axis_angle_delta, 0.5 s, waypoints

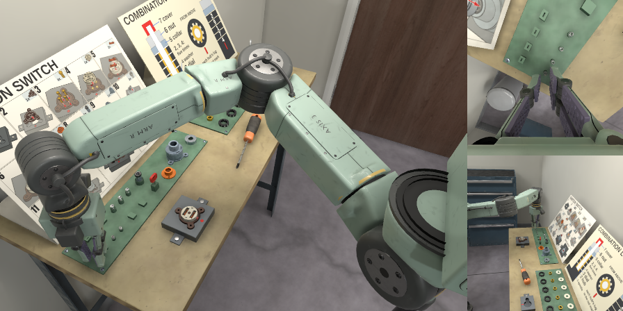R 723 140 859, 0 0 -100, -85 -52 0, 15. Base. Camera 359 332 1457, 28 -65 -71, -90 -43 4

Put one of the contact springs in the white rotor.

position: 0.0 0.0 -0.9
base: 0.0 0.0 0.0
